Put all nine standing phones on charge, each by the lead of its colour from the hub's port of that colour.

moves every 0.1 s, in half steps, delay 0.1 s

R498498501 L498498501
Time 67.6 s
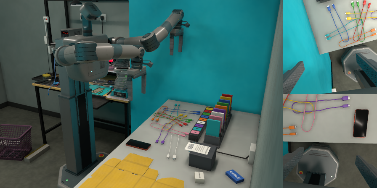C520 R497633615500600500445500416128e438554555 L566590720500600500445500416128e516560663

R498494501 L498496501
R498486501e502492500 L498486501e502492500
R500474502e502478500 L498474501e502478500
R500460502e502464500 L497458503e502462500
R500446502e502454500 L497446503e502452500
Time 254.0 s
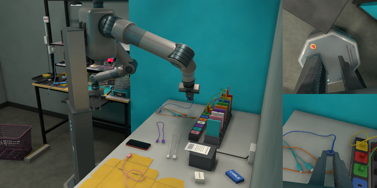C520 R588660664522576561594501466016e549561557 L411715749506597477597500526040e481618739

R582554417484514506500
R578532439
R566516454
R546508470
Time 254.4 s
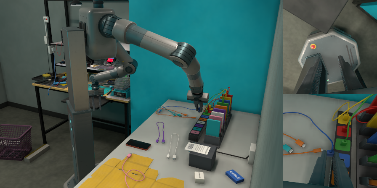C520 R601672649523583551590501456016e553558561 L411715749506597477597500526040e481618739

R525502483
hold
R502496500499500498500
hold
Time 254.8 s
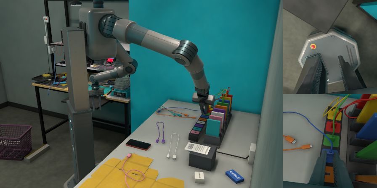C520 R608673645524583550590501456016e554557563 L411715749506597477597500526040e481618739

hold
hold
hold
hold
hold
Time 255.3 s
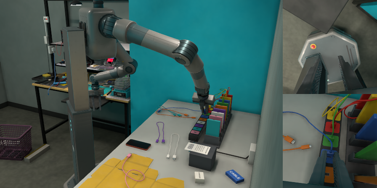C520 R608673645524583550590500456016e555557563 L411715749506597477597500526040e481618739

hold
hold
R493496502
hold
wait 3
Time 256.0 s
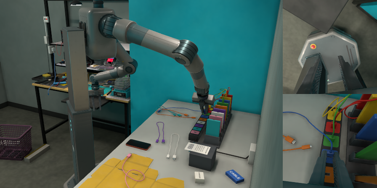C520 R608673645524583550590500456016e555556563 L411715749506597477597500526040e481618739

R498500501
R498506501
R498510501
R498512501
R498514501
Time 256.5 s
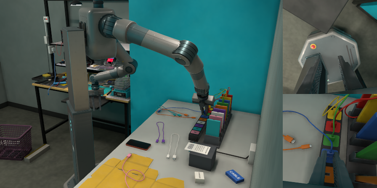C520 R608674645524583550590500456016e555557564 L411715749506597477597500526040e481618739

R496518501
R496522501
R496526499
R494526499
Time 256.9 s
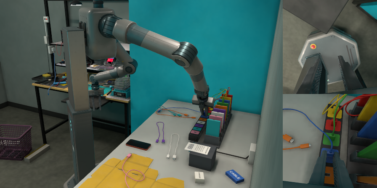C520 R608677645525583550590500456016e555559565 L411715749506597477597500526040e481618739

hold
R492518498
hold
hold
hold
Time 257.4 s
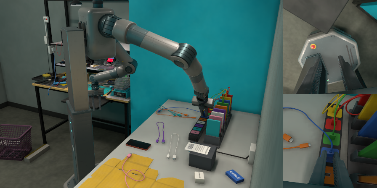C520 R608678645526582551590500456016e554561565 L411715749506597477597500526040e481618739

R492506498
R492496498
R492494498
hold
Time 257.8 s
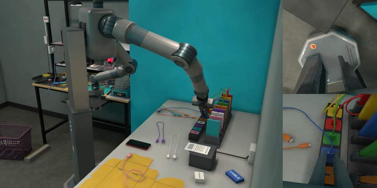C520 R608678645525583551590500456016e554561565 L411715749506597477597500526040e481618739

hold
hold
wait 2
R496496501500500500500
hold
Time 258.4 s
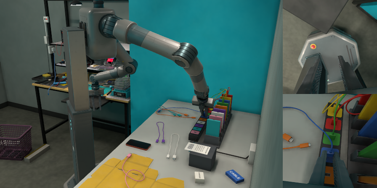C520 R608678645525583550590500456016e555560565 L411715749506597477597500526040e481618739

hold
hold
R496496501
hold
hold
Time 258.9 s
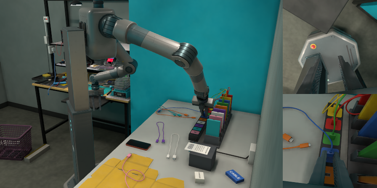C520 R608678645525583550590500456016e555560565 L411715749506597477597500526040e481618739

hold
R496496501500500500510
R496496501500500500506
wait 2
R494494499
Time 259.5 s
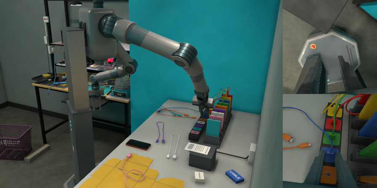C520 R608678645525583550590500456026e555560565 L411715749506597477597500526040e481618739

R489476487
R480452473
R465422459500498500500
R446406458502496499500
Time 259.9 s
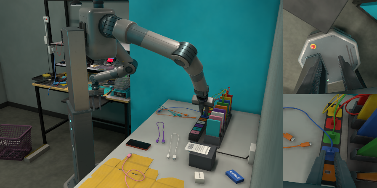C520 R607675643525583550590500456022e553558562 L411715749506597477597500526040e481618739

R411412479507492498500
R377432508512486495500
R357458540515482495500
R349478563511478496500
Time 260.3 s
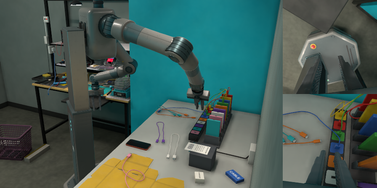C520 R595661638524581553591500459022e544551547 L411715749506597477597500526040e481618739

R355490582500478502500
R366494595482476506500
R386492606460476511500e571530589
R397490611443472513500e611520646
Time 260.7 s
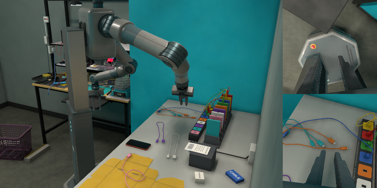C520 R570659650517581556596500471022e540556544 L411715749506597478597500526040e481618739

R400486608434462511500
R394486598433450506500
R387488586438436502500
R385498575447430498500
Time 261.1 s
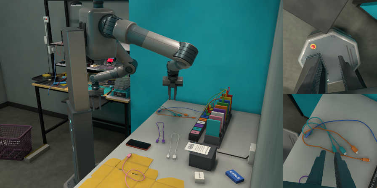C520 R553657668503596528600499491022e558560571 L412715749506597477597500526040e481618739

R404528559460438497500
R430560543472452495500e517536652
R459572523484472496500
R481566510494486499500
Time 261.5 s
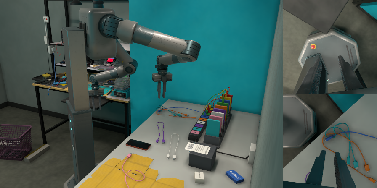C520 R537661680499600503596500527022e568563604 L411715749506597477597500526040e481618739

R491542502
hold
R498506500
hold
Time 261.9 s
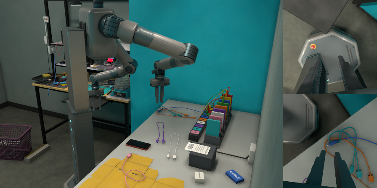C520 R535670681500600500595500533022e567568610 L411715749506597477597500526040e481618739

hold
R498498500
hold
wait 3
R500498500
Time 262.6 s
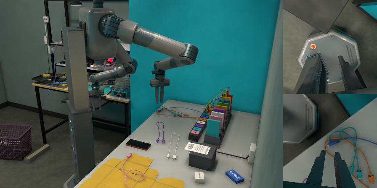C520 R535670681500600500595500533022e567568610 L411715749506597477597500526040e481618739

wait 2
R495510513500520500491
R488520526500540500500
R482530539500556500500
R482532543500560500500
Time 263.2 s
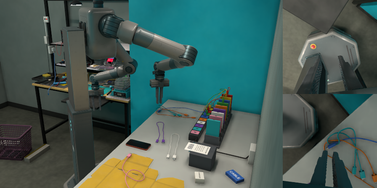C520 R534672683500600500598500520013e566571611 L411715749506597477597500526040e481618739

R482532543500560498500e479550536
R483528537500554498500
R488520524500538500500
R493508513
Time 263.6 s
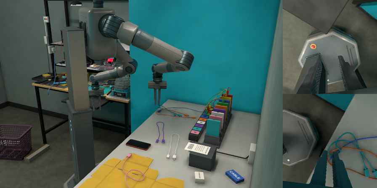C520 R531678690500600500599500486013e562579617 L411715749506597477597500526040e481618739

hold
hold
hold
R498512501500510498500
R495524503500522498500
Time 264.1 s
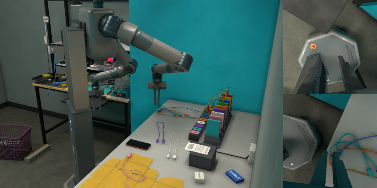C520 R531679691500600500598500481013e561581618 L411715749506597477597500526040e481618739

R495534503500526500500
R496536501500522500500
R498536501500516500500
R498534500500510500500
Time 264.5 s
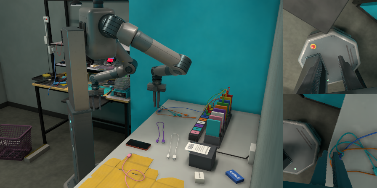C520 R531683692500600500595500469013e559586618 L411715749506597477597500526040e481618739

R498522500500506500500
hold
hold
hold
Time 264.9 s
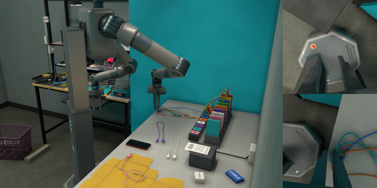C520 R530688692500600500593500464013e557589618 L411715749506597477597500526040e481618739

R498498500500500500497
hold
R498498500500500500497
hold
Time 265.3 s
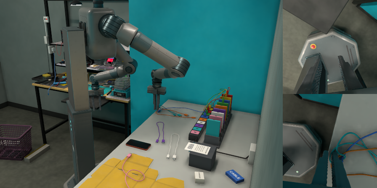C520 R530688692500600500593500464004e557589618 L411715749506597477597500526040e481618739

R498498500500500498497
hold
hold
R498500500500500500500
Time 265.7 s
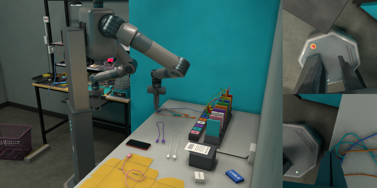C520 R530688692500600500593500464002e557589618 L411715749506597477597500526040e481618739

hold
R498498500500500500508
hold
hold
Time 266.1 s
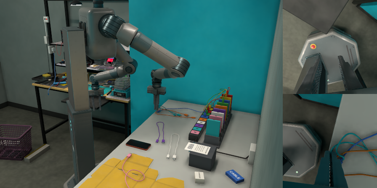C520 R530688692500600500593500464003e557589618 L411715749506597477597500526040e481618739

hold
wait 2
R493498486
R486496474
R478494462500498500500
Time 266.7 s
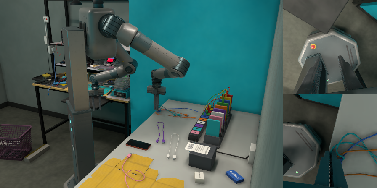C520 R530688692500600500593500464003e557589618 L411715749506597477597500526040e481618739

R477494458500496500500
R480494456500492500500e506490468
R484494457500486500500
R488494456500480502500
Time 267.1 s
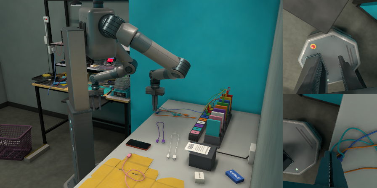C520 R527687685500600500594500466003e557589612 L411715749506597477597500526040e481618739

R491494453500474502500
R499494454500468502500
R507496454500464500500
R514494458500460500500
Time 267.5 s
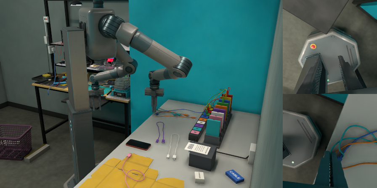C520 R526687677500600500598500479003e558586606 L411715749506597477597500526040e481618739

R520494458498458500500
R523494462500458500500
R522496466500462500500e514464483
R515496479500472500500
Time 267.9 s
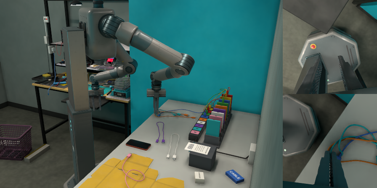C520 R529686670500600500600500503003e560580602 L411715749506597477597500526040e481618739

hold
R501498496
hold
hold
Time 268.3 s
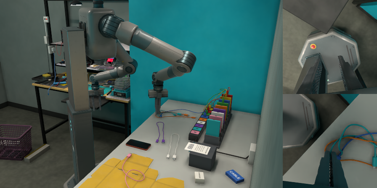C520 R531686668500600500599500516003e562577600 L411715749506597477597500526040e481618739

hold
R504490501488522499500
R507480504476544498500
R509472506465564500500
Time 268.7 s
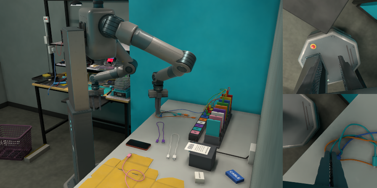C520 R531685667500600499599501513003e562577601 L411715749506597477597500526040e481618739

R509468506460572503500
R505468505459574509500
R502468507458574513500e504500559
R501468506461576517500e503500548
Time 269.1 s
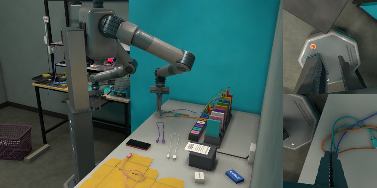C520 R533681668493597479596501474003e563578611 L411715749506597477597500526040e481618739

R498468508464576520500
R498468508468576523500
R496470509471576528500
R496472509476576531500
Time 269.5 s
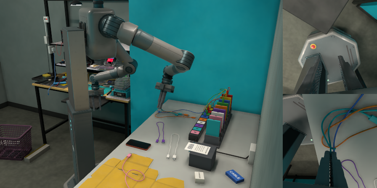C520 R534676670470589466575500434003e563579617 L411715749506597477597500526040e481618739

R495474511480578532500
R495474513484578533500
R496472516487576536500
R498474516492572535500e484520453
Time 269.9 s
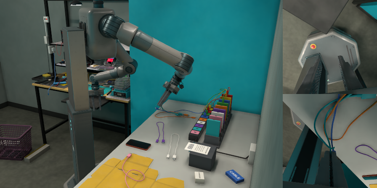C520 R533671672440576475539500408003e561582613 L411715749506597477597500526040e481618739

R501476515494564532500e484516453
R502484511497544520500
hold
hold
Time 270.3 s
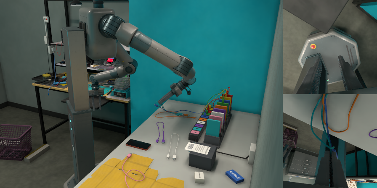C520 R533668674422563499502500400003e559585605 L411715749506597477597500526040e481618739

hold
R498498501500500500500
hold
hold
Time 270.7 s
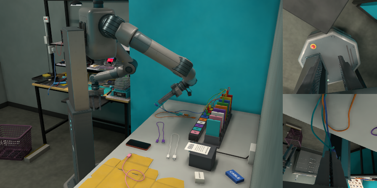C520 R533667674421562501498500400003e558585604 L411715749506597477597500526040e481618739

R503476503502510511500
R511452507502520519500
R519430509503530530500
R524418510504536534500
